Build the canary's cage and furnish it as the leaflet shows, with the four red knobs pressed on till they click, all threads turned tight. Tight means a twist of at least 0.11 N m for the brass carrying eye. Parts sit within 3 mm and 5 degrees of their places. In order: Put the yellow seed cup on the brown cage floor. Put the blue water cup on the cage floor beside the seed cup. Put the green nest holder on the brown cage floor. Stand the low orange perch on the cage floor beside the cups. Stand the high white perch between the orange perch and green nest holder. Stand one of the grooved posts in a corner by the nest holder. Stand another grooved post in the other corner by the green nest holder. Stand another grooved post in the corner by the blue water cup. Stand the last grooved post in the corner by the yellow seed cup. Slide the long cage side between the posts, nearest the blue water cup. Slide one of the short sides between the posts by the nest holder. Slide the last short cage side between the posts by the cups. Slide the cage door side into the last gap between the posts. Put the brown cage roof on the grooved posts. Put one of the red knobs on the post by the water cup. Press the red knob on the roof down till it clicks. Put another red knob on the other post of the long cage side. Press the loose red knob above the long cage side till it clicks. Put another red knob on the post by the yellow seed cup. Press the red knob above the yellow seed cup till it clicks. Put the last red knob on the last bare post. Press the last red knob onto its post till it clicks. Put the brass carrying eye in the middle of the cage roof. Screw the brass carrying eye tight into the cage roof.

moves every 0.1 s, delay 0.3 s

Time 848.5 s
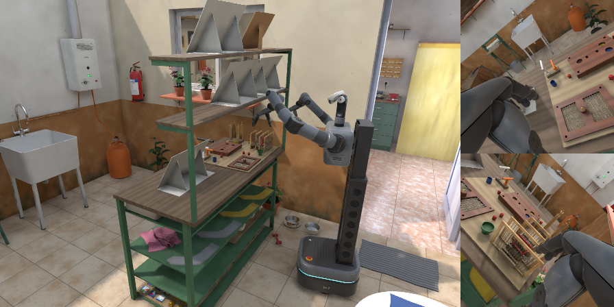C521 R633662878500600501404500528096t517487622i529606624m506607625r482607621e723675864 L560646779500600500596499472096t517513622i529394623m506393625r482393621e596620686

hold
B499500503
B497500511
B495500524
R500499498 L501499498 B492500536
L500499497 B489500546
L500500497 B487499555
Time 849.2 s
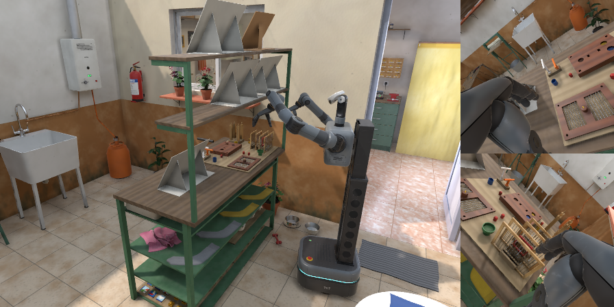C521 R628662875500600500403500524096t517487622i529606624m506607625r482607621e720675864 L560647773500600499597499476096t517513622i529394623m506393625r482393621e599620683

R500499499 B485499563
B484499568
L501499499 B483499572
B482499576
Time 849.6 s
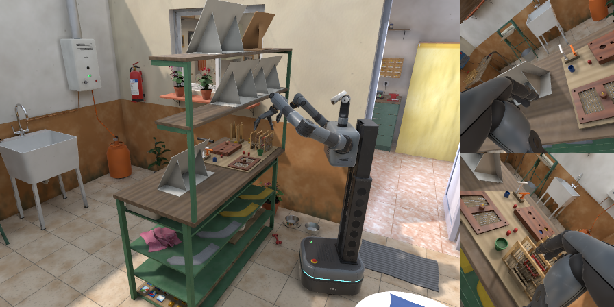C521 R614662861500600501400500509096t517487622i529606624m506607625r482607621e705675865 L561647750501600500600499491096t517513622i529394623m506393625r482393621e615620666

R500500499 B481499578
B481498578
L501500500 B482498576
B483499571
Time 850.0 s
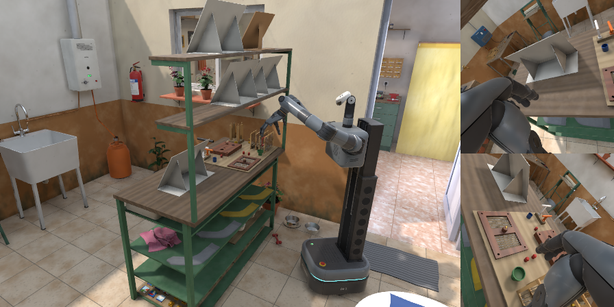C521 R596662837500600501401500486096t517487622i529606624m506607625r482607621e684675862 L570646717501600500599499514096t517513622i529394623m506393625r482393621e642620647

B485499564
B486499558
R500500501 L499500501 B488499550
R501500501 B490499540
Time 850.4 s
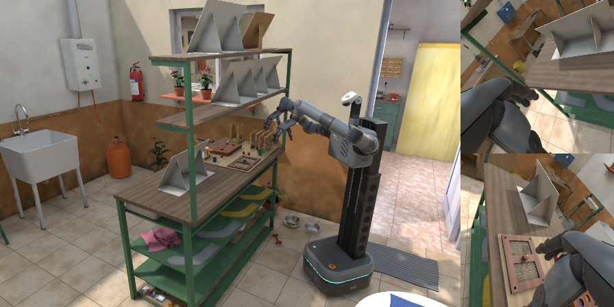C521 R584662808500600501407500463096t517487622i529606623m506607625r482607621e665674854 L588646685500600500593500537096t517513622i529394623m506393625r482393621e671620636

L499500501 B493499530
L499500502 B495499519
R499501502 B498499508
L499500502 B503499507
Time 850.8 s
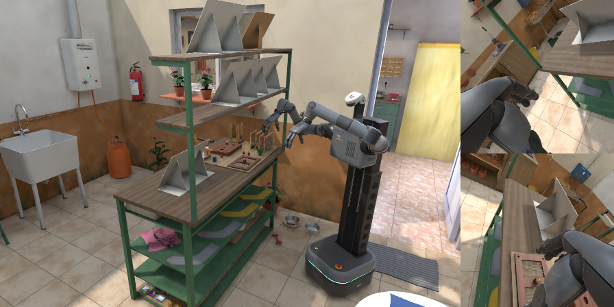C521 R581662793499600501412500452096t517487622i529606623m506607625r482607621e655675848 L599646672500600500588500548096t517513622i529394623m506393625r482393621e689620632

B510500517
L498501498 B518500534
B524501549
R498500494 B530501560
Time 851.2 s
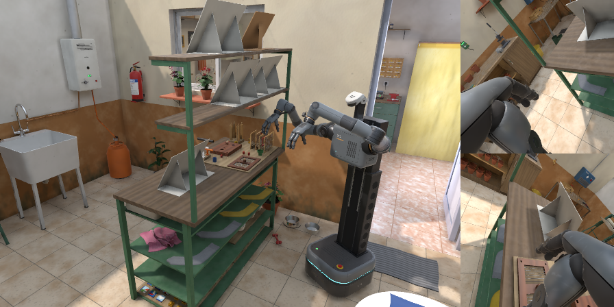C521 R579662791499600500413499450096t517487622i529606623m506607625r482607621e650675845 L600646670500600500587500550096t517513622i529394623m506393625r482393621e691620631

R499499495 L500501495 B534502568
B537502573
R501500499 B538503576
B539503576
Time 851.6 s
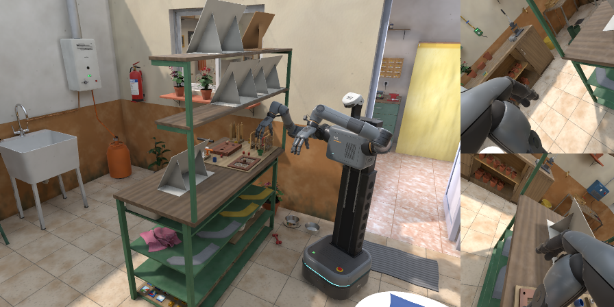C521 R559662753500600500424500435096t517487622i529606623m506607625r482607621e624675825 L603647638501600500576499566096t517513622i529394623m506393625r482393621e699620620

B538503573
B535503566
B530502558
B525502547
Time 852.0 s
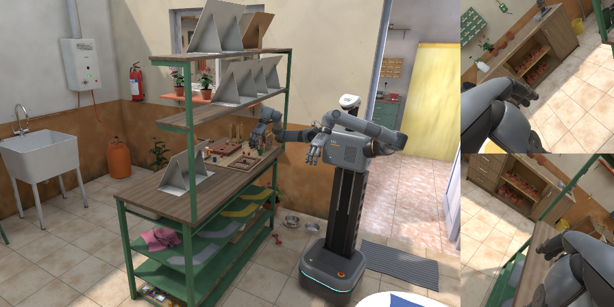C521 R547662706500600500441500420096t517487622i529606623m506607625r482607621e594675791 L615647604501600500559499581096t517513622i529394623m506393625r482393621e713620608

R501498504 B519501534
R500499504 L500499504 B512501520
B505501506
R500500505 L499499504
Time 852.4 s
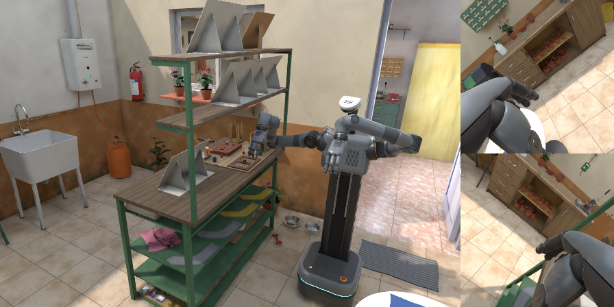C521 R545662677499600500452500412096t517487622i529606623m506607625r482607621e578674764 L626647585500600501548499588096t517513622i529394623m506393625r482393621e724620601

hold
hold
hold
hold
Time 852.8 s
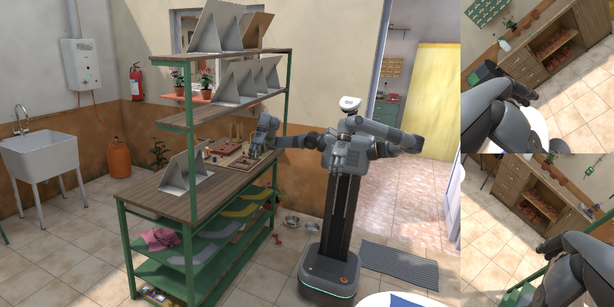C521 R545662678499600500452500412096t517487622i529606623m506607625r482607621e578675762 L626646585500600500548499588096t517513622i529394623m506393625r482393621e724620601

L500500499
hold
hold
hold
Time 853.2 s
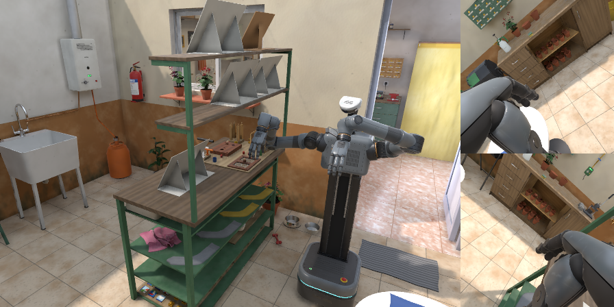C521 R545662677499600500452500412096t517487622i529606623m506607625r482607621e578675762 L626647585500600500548499588096t517513622i529394623m506393625r482393621e724620601

B500500500
B503500500
B508500500
B513500499
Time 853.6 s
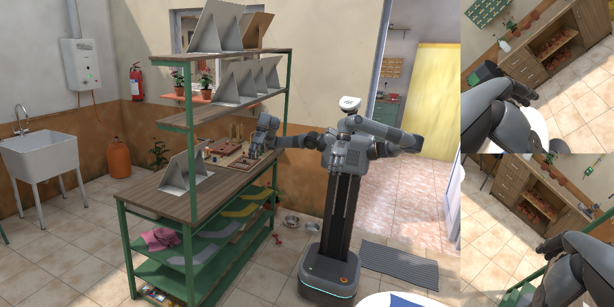C521 R545662677499600500452500412096t517487622i529606623m506607625r482607621e578675762 L626646585500600500548499588096t517513622i529394623m506393625r482393621e724620601

B519500497
B524500496
B529500495
B533500495
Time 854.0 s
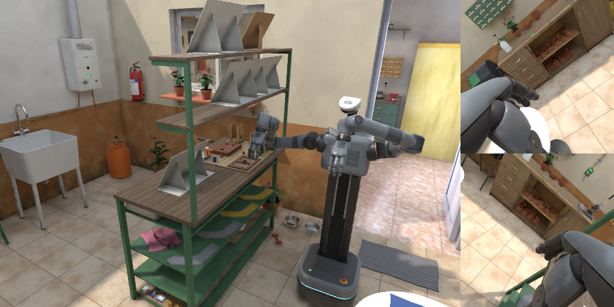C521 R542662671499600500452500412096t517487622i529606623m506607625r482607621e575675757 L623646579500600500547500588096t517513622i529394623m506393625r482393621e722620596

B538499495
B542499495
B547499496
B551499498
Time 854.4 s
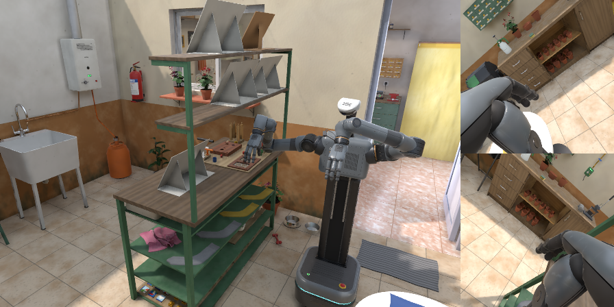C521 R535662661499600500452500412096t517487622i529606623m506607625r482607621e568675745 L616646568500600500548500588096t517513622i529394623m506393625r482393621e714620583

B554499497
B558499498
B561500498
B564500498
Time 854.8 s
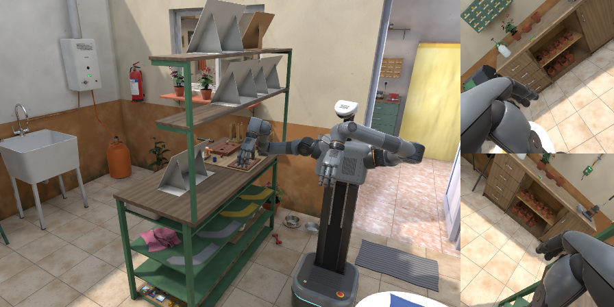C521 R524662643499600500451500413096t517487622i529606623m506607625r482607621e558675727 L603646549500600500549500587096t517513622i529394623m506393625r482393621e702620563

B566500497
B569499496
B570499496
B572499497
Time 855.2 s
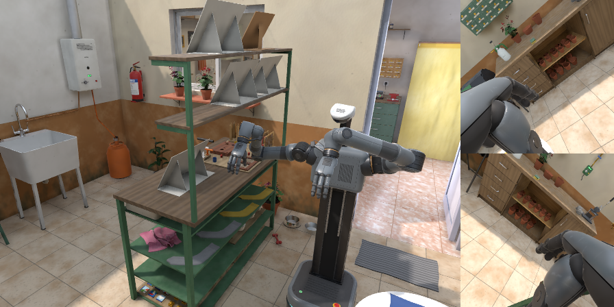C521 R510662620499600500450500413096t517487622i529606623m506607625r482607621e544675704 L588646526500600500550500587096t517513622i529394623m506393625r482393621e687620539

B572500499
B573500498
B573500497
B574499495
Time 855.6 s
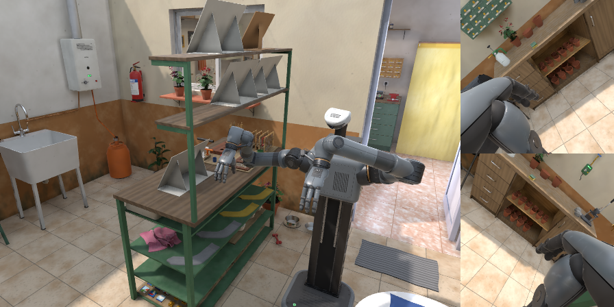C521 R493662595499600500449500414096t517487622i529606623m506607625r482607621e529675678 L571646499500600500551500586096t517513622i529394623m506393625r482393621e669620511

B573499496
B571500497
B570500499
B569500497
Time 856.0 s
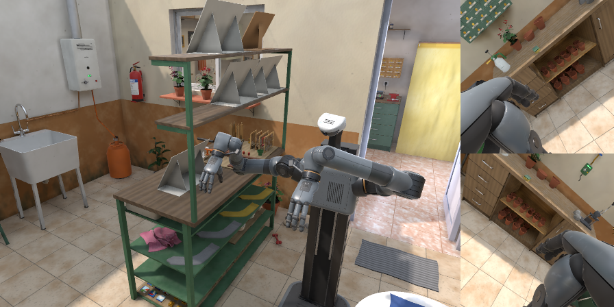C521 R474662565499600500448500415096t517487622i529606623m506607625r482607621e513675652 L550647469500600500552499585096t517513622i529394623m506393625r482393621e651620483

B566500496
B564500496
B562499496
B558499496
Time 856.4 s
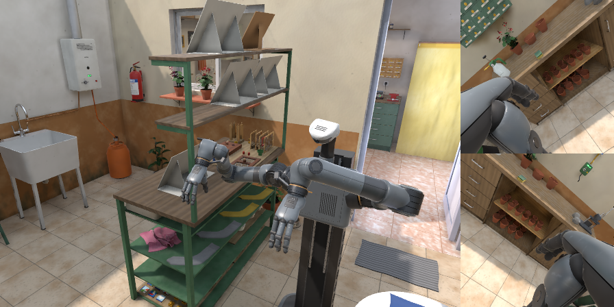C521 R460662543499600500447500415096t517487622i529606623m506607625r482607621e497675626 L535647446500600501553499585096t517513622i529394623m506393625r482393621e634620457

B554500498
B551500500
B547500499
B544500498
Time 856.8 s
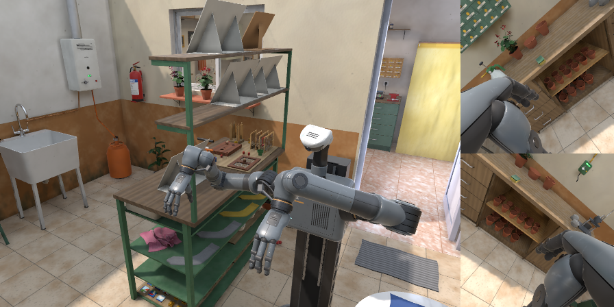C521 R443662521500600500446500416096t517487622i529606623m506607625r482607621e484675606 L518647423501600500554499584096t517513622i529394623m506393625r482393621e619620435

B539500498
B534500497
B529500498
B524500498
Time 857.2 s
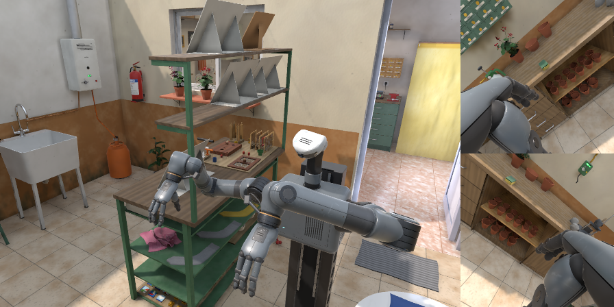C521 R434662507499600500446500416096t517487622i529606623m506607625r482607621e473675590 L508647409501600501554499584096t517513622i529394623m506393625r482393621e608620418

B519500499
B514500499
B509500500
hold
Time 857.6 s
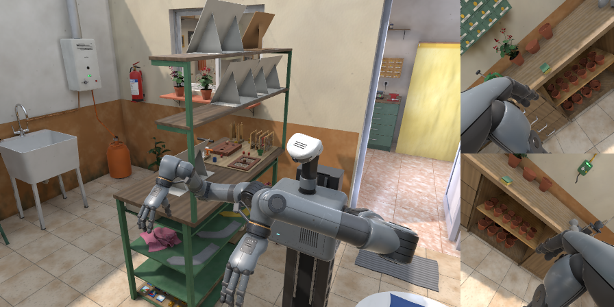C521 R428662498499600500445500416096t517487622i529606623m506607625r482607621e468675581 L501647400500600500554499584096t517513622i529394623m506393625r482393621e601620409

B503500499
B505500496
B509500492
B514500488
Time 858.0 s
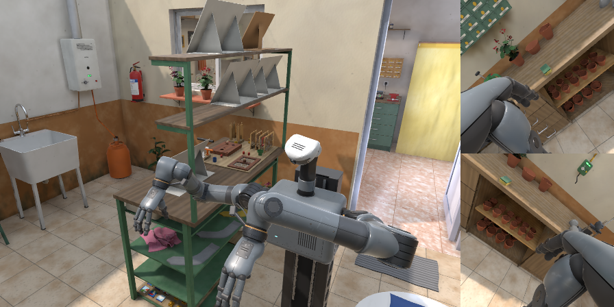C521 R427662497499600500445500416096t517487622i529606623m506607625r482607621e466675579 L500646399500600500554499584096t517513622i529394623m506393625r482393621e599620406

B518499484
B522499481
B526499479
R500500501 B530499478
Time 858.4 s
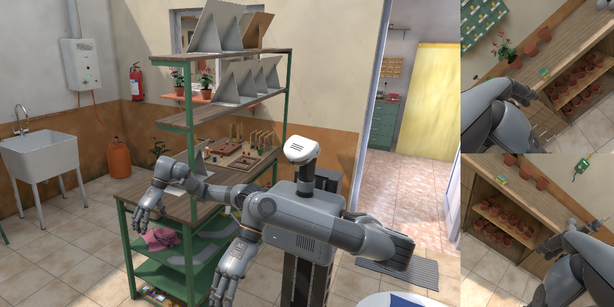C521 R422662498499600500442500419096t517487622i529606623m506607625r482607621e465675578 L491646396500600500558500581096t517513622i529394623m506393625r482393621e592620401

B533499475
B537499472
B541499468
L498501500 B544498465
